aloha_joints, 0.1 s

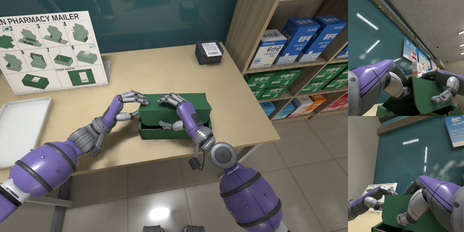R joints 12 15 -25 113 85 -12 -41, 428 39 136, 42 80 -43, 70 2 71, 55, tips 16 10 124, 21 80 125, 4 80 126, -12 82 122. L joints 28 44 -36 92 2 42 69, 452 97 135, 29 -92 -26, -56 6 -83, 2, tips 14 -41 123, 20 -57 125, 4 -58 125, -12 -65 121. Torso joints 466. Base. Head 0 56. Camera 141 0 541, 56 0 -83, 0 -100 0
[0.487, 0.763, -0.629, 1.598, 0.042, 0.741, 1.207, 0.02, 0.014, -0.041, 0.123, 0.020, -0.057, 0.125, 0.004, -0.058, 0.125, -0.012, -0.065, 0.121, 0.205, 0.264, -0.437, 1.979, 1.485, -0.208, -0.711, 0.57, 0.016, 0.010, 0.124, 0.021, 0.080, 0.125, 0.004, 0.080, 0.126, -0.012, 0.082, 0.122, 0.466, 0.000, 0.000, 0.000, 0.003, 0.979]

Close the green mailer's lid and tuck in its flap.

[0.476, 0.770, -0.632, 1.604, 0.020, 0.735, 1.179, 0.00, 0.016, -0.049, 0.120, 0.020, -0.053, 0.123, 0.004, -0.054, 0.122, -0.012, -0.065, 0.121, 0.195, 0.255, -0.431, 1.954, 1.619, -0.216, -0.857, 0.53, 0.014, 0.013, 0.124, 0.021, 0.078, 0.125, 0.004, 0.079, 0.126, -0.012, 0.077, 0.122, 0.466, 0.000, 0.000, 0.000, 0.004, 0.978]
